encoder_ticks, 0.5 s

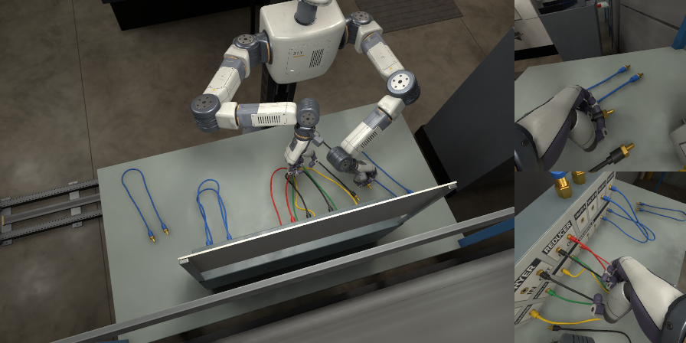R joints 103 40 -83 108 -102 103 -22, 563 -147 214, 38 44 -81, 17 -90 -41, 15, tips 17 26 107, 17 68 108, 6 43 74, -10 41 66, -21 39 60. L joints 101 5 -124 79 -97 97 6, 612 115 14, 44 12 -89, 28 -96 0, 2, tips 17 -34 105, 19 -58 108, 7 -44 65, -10 -41 58, -21 -39 53. Torso joints 653. Base. Camera 981 -472 1350, -37 13 -92, 28 96 2
3226,2499,1107,3281,887,3221,1803,15,17,26,107,17,68,108,6,43,74,-10,41,66,-21,39,60,3202,2102,639,2942,944,3154,2116,2,17,-34,105,19,-58,108,7,-44,65,-10,-41,58,-21,-39,53,653,0,0,2048

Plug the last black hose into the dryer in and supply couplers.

3241,2405,1022,3252,848,3185,1828,15,17,26,107,17,68,107,6,43,74,-10,41,66,-21,39,60,3307,2307,669,3245,895,3088,2303,0,19,-47,99,22,-43,99,7,-45,62,-11,-43,56,-21,-41,51,652,0,0,2048
